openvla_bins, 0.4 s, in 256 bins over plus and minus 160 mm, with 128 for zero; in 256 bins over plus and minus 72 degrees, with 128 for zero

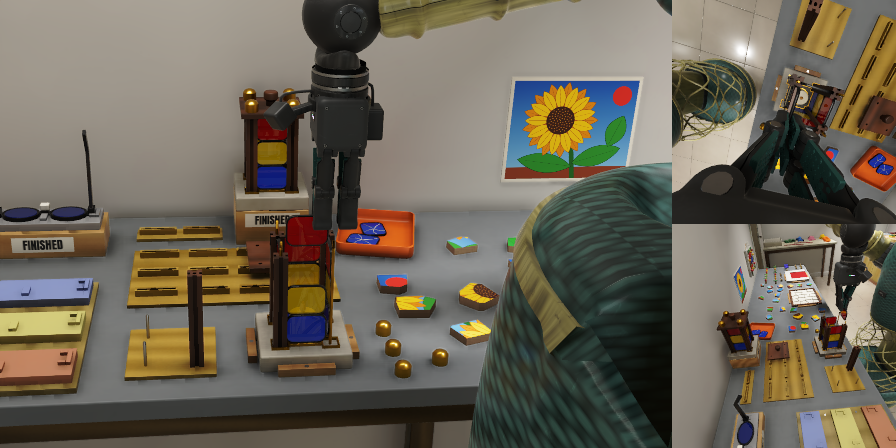R -2 -12 1103, -4 92 39, -13 -39 91, 3. Base. Camera 1426, 3 -92 -40

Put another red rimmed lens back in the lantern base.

128 132 129 128 128 128 0 128 128 128
